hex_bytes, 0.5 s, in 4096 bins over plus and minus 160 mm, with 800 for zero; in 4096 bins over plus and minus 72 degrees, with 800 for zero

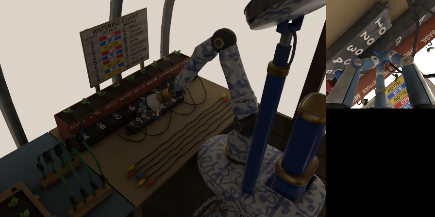R -126 937 1182, -70 67 25, -67 -73 13, 1, tips 0 -2 144, 11 3 146, -11 5 146. Base. Camera 1037, -1 62 79, 100 1 0

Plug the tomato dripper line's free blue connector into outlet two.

80E7838D17C8812878F45800800800800800800800800800800800800
